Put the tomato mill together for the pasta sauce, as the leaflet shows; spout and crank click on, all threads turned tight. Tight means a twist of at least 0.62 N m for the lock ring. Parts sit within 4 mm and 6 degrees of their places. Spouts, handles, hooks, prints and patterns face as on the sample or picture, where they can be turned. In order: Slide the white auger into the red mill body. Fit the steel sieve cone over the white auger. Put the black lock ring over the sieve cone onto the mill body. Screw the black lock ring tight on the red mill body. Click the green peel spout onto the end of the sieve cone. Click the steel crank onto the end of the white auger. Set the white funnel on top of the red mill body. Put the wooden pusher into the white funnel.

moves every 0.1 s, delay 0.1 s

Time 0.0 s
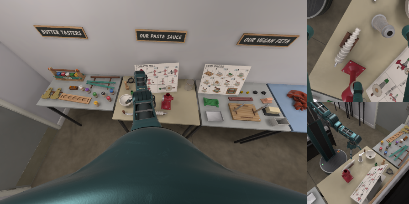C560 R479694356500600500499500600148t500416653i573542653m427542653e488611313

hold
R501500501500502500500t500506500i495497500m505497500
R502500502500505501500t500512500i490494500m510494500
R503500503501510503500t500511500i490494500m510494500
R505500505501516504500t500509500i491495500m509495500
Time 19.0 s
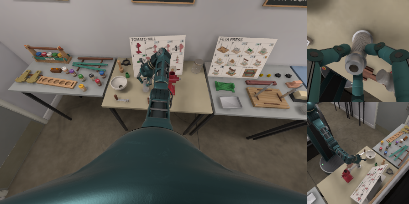C560 R486658380482598500598518502028t500478653i519511653m481511653e506610315

Rt500512495i484491491m516491491
Rt500523487i470483479m530483479
Rt500531481i462478469m538478469
Ri463479470
Rt500529482
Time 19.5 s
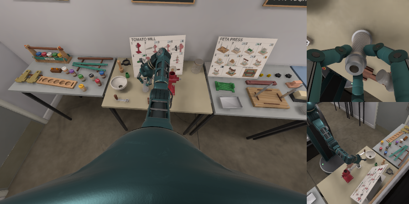C560 R486658380482598500598518502023t500480652i517510652m483510652e506610314

R500497500i464479471
R500493500
R499488499501501498500
R497485497502502495500
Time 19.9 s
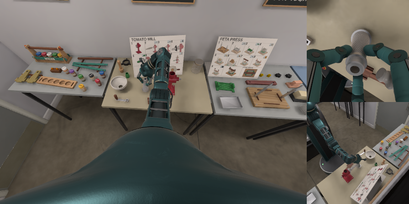C560 R486656380482598500598518502022t500481652i517510652m483510652e506610314

R494484494503504490500
R493484492504506485500
R492488488506509480500
R493492483509512478500
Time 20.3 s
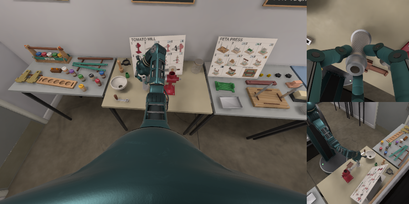C560 R485650378497600505600503496022t500481652i517510652m483510652e501614312

R498495478510514477500
R504495474510516477500
R511496471510518478500
R516498467510519479500
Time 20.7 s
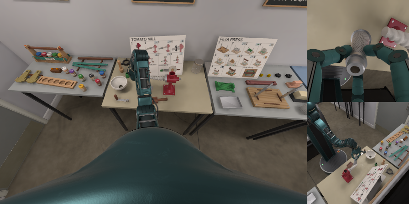C560 R485647369533593516592472474022t500481652i517510652m483510652e490625301

R521499464509519479500
R525499462508519478500
R528500461507519477500
R529500460505519477500
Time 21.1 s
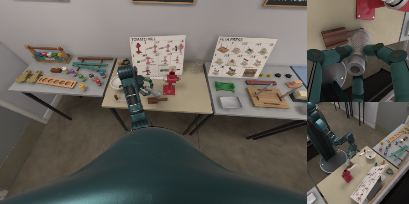C560 R494646353564575513568452445022t500481651i517510652m483510652e485635287

R530500460504519477500
R531500461503519478500
R531499461502520479500
R530499462501521481500
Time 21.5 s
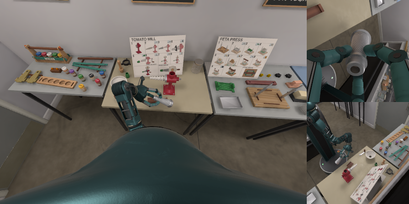C560 R510645332588546493526439425022t500481651i517510652m483510652e486643271

R527499467500520485500
R522499473500517489500
R516500481500513493500
R510500488500509495500
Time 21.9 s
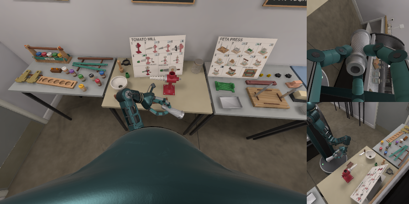C560 R520644319591529470494438422022t500481651i517510652m483510652e489644267

R505499494
hold
hold
hold
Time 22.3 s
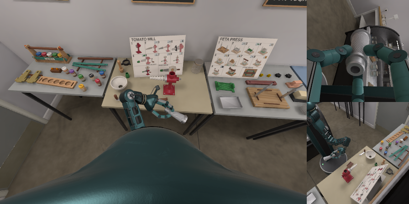C560 R522644315589525463485438423022t500481651i517510652m483510652e490645267

B503500503
B512500514
B524501529
B536501543
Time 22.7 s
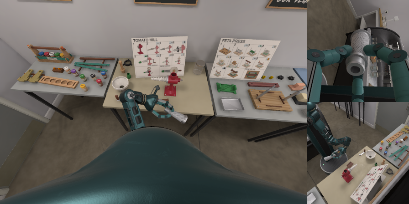C560 R522644316589526463485439422022t500481651i517510652m483510652e490645268

B546502554
B553503563
R498500501 B558504569
R498500500 B560504571
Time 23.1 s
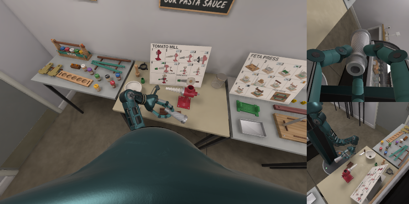C560 R522644316589526463486438423022t500481651i517510652m483510652e489645267

B559504569
B556504565
B550503558
B541502548
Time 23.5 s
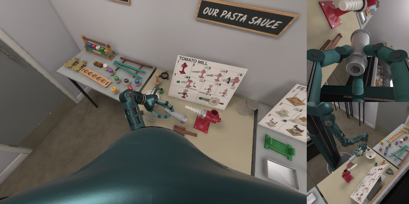C560 R522644315589525463485438423022t500481651i517510652m483510652e490645264

B530502535
B519501522
R501498497 B507501507
R502499497
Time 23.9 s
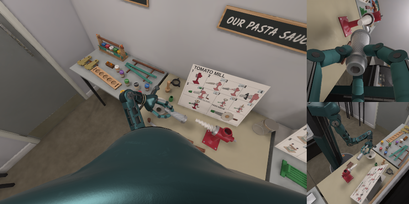C560 R522644315589525463485438423022t500481651i517510652m483510652e490645266

hold
hold
hold
hold
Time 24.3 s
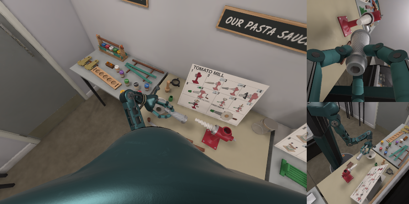C560 R522644315589525463485438423022t500481651i517510652m483510652e490645266

hold
hold
R504501501499500499500 B500500500
R508503504497501498500i463480471m537479470
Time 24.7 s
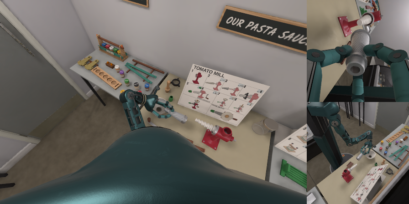C560 R523644316589525463485438423022t500481651i517510652m483510652e490645267

R513506507496502497500i463480471m537479470
R516508509495502497500i463480471m537479470
R518508509494502496500i463480471m537479470
R517508509494502496500i463481471m537479470
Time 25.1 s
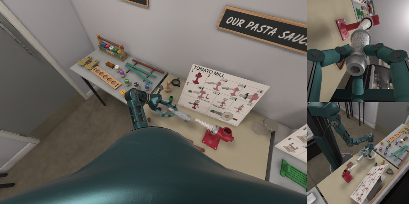C560 R530647319589517458479433429022t500481651i517510652m483510652e491644269

R514507507496501497500i463481471m537479470
R510505505497501498500i463481471m537479470
Ri463481471m537480470
R501500501i463481471
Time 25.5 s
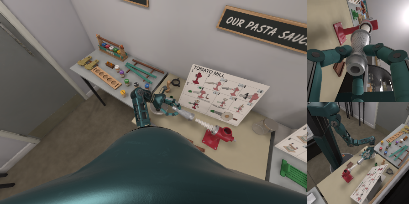C560 R534649321589512455476430433022t500481651i517510652m483510652e492643271

R500500500i463481471
Ri463481471
Ri463481471
R503500498499500499500i463481471
R507500496499501498500i463481471
R514500491499502497500i463481471
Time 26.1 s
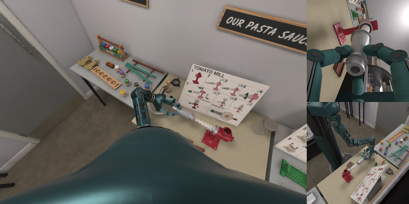C560 R535649321589512456476430433022t500481651i517510652m483510652e493643271

R520500487498502497500i463481471
R525500484i463481471m537480470
R528500482i463481471m537480470
R529500481i463481471m537480470
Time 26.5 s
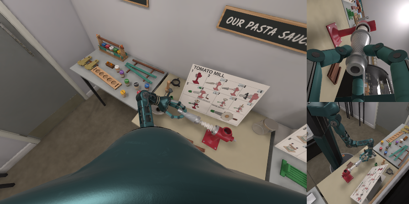C560 R543649315588508453471430435022t500481651i517510652m483510652e496645267

R529500481i463481471m537480470
R525500483i463481471m537480470
R521500486i463481471m537480470
R517500489i463481471m537480470
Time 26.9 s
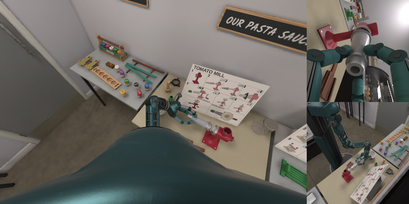C560 R555650307588508453472430435022t500481651i517510652m483510652e499647259

R512499492i463481471m537480470
R508499495i463481471m537480470
R505500497i463481471m537480470
R502500498i463481471m537480470
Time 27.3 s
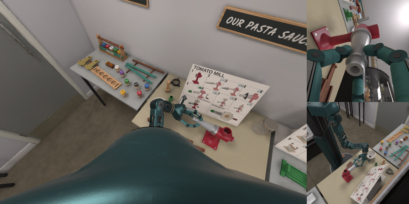C560 R561649304588508453472430435022t500481651i517510652m483510652e500648255

Ri463481471m537480470
Ri463481471m537480470
Ri463481471
R502500498500501500500t500522488i471485480m530484480
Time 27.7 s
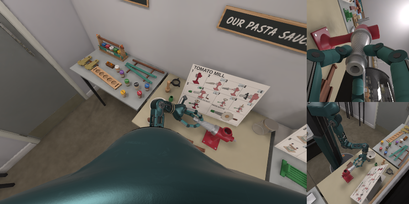C560 R562650303588508453472430435022t500481651i517510652m483510652e500648255

R501500499t500508497i489494495m511494495
Rt500499500i500500501m500500501
R501500499t500499500i501500500m499500500
R501500500t500499499i501501499m499501499
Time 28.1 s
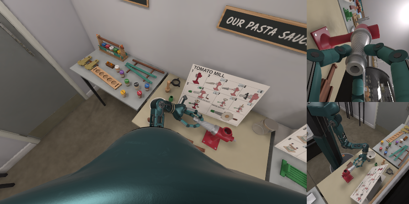C560 R561650304588508453471430435026t500478652i518511653m481511653e500648255

R501500500t500499499i501501499m499501499
R500500500t500495500i506503500m495503500
R497500502t500487501i511506500m489506500
R492500505t500486501m490506500
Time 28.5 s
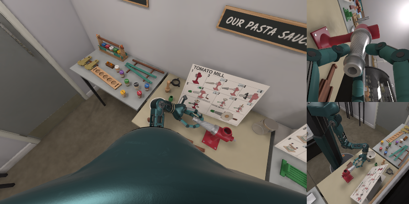C560 R561650304588508453471430435039t500472652i523514652m476514652e500647256

R486500509t500493500m494504500
R482499514t500499500m498501500
R478497521502499502500t500502500
R476495529504498504500
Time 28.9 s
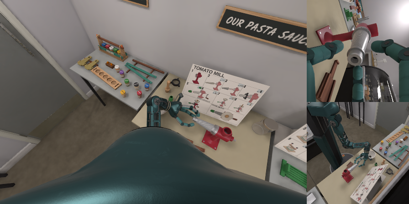C560 R555649309588508453471430435052t500465652i529517652m470517652e499647259

R478493536506497507500
R481490541508496509500
R484488546510493511500
R485488549510491513500
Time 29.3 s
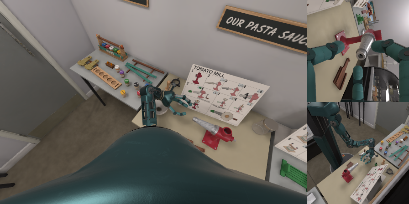C560 R546646326589523460483435426052t500466652i530517652m470517652e497644272

R486488550509490515500
R486488550507490515500
R486488550506491514500
R485490550505493513500
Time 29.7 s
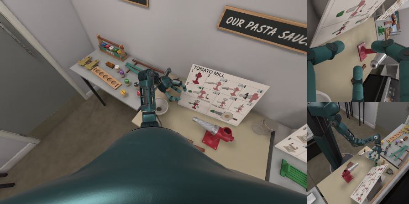C560 R539641348586545476507443418052t500466652i530517652m470517652e495636287

R485492550505497511500
R485494550505499509500
R484498551506500507500
R484504550506500505500
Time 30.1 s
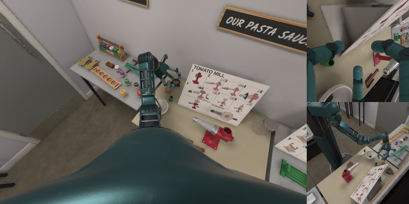C560 R533639371579560483519451415052t500466652i530517652m470517652e495624303

R485511548506497504500
R486516545506494503500
R488520539505491503500
R491520532504490503500
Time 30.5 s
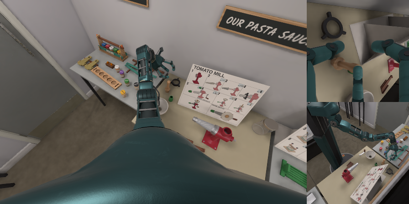C560 R526644392576565492525459412052t500466652i530517652m470517652e493610315

R495517522503492502500
R497512513502494501500
R499507506501496501500
hold
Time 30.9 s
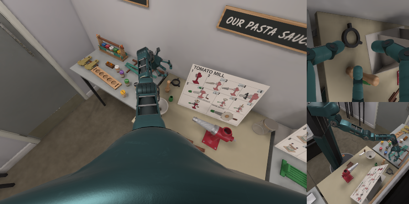C560 R524650400574567502535463414052t500466652i530517652m470517652e492604318

R500501500
hold
hold
R500505500e500505500
R500513500e500513500
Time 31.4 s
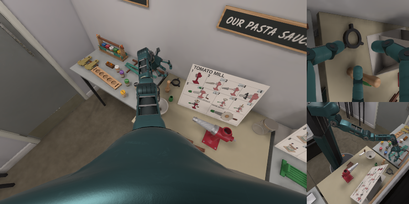C560 R524651401574567503536463414052t500466652i530517652m470517652e493604318

R500520500e500519500
R500522500e500520500
R500519500e500519500
R500513500e500516500
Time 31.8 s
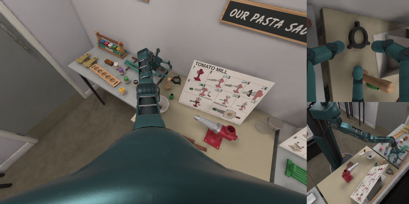C560 R524652400574567502536463414052t500466652i530517652m470517652e493603318

hold
hold
hold
hold
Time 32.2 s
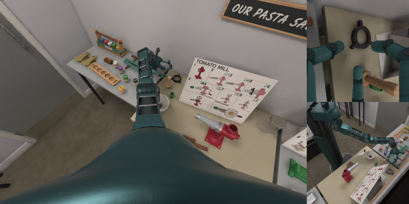C560 R524650401574567503536463414052t500466652i530517652m470517652e493604318

R502504499t500501500i499500500m501499500
R505509497500501500500t500505500i496498500m504498500
R509516495
R511520494500501500500t500505500i496498500m504498500
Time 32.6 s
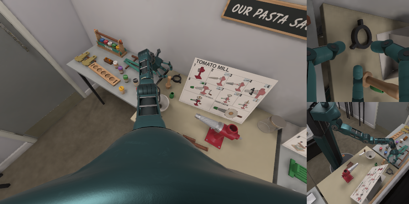C560 R525653400574567502536463414047t500469652i528516652m472516652e493605318

R514522494500501500500t500504500i496498500m504498500
R515521496500501499500t500503499i496498499m505497499
R514517498t500510497i487493495m513492495
R511512500t500501500i498499500m502499500
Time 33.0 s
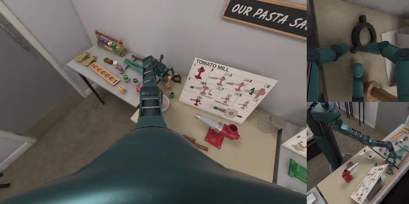C560 R531663397575566501534463414036t500474652i523513652m478513652e496607317

R508508500t500506499i493496498m507496498
R505504500t500495502i505503503m494503503
R502502500i505503502m495503502
hold
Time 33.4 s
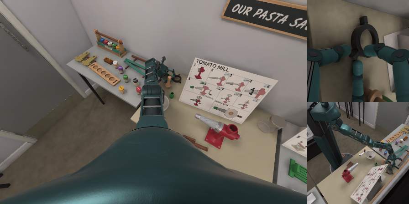C560 R534665397575566501534463414028t500477651i519511651m481511651e498606317

Rt500496501
Rt500496501
Rt500500501i498499500m502499500
Rt500503501i496498500m504498500
R501502499
R501502499t500504500i496498500m504497500
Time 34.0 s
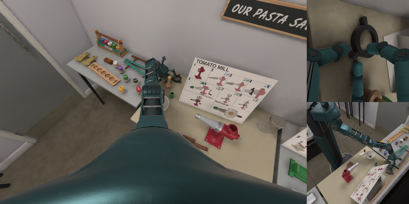C560 R534665398575566501534463414031t500477652i521512652m479512652e498606318

Rt500505500i496498500m504497500
Ri496498500m504497500
Rt500504500i496498500m505497500
Rt500504500i496498500m505497500
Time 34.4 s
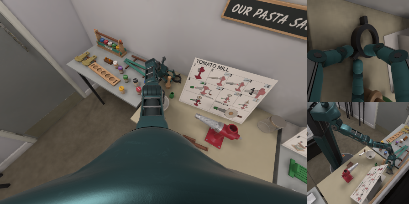C560 R535666397575567501534463414020t500483652i517510652m484509653e498606317

Rt500504500i496498500m505497500
Rt500504500i496498500m504498500
Rt500499500i496497500m500500499
Rt500505497i494496496m509495495
